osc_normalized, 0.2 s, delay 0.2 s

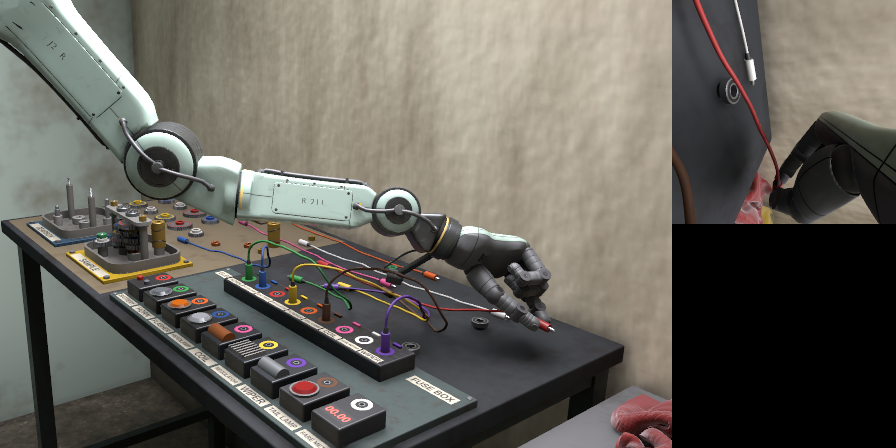R 369 -743 66, -32 -73 -60, 88 -46 8, 0, tips 18 41 149, 21 68 151, 8 53 80, -13 51 71. Base. Camera -654 -830 476, 89 36 -27, 38 -93 2

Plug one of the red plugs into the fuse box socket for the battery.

[-0.003, 0.000, 0.121, 0.121, -0.054, 0.002, 1.00, 0.006, 0.000, 0.000, 0.000, 0.000, 0.000, 0.000, 0.000, 0.000, 0.000, 0.000, 0.000, 0.000, 0.000, 0.000]
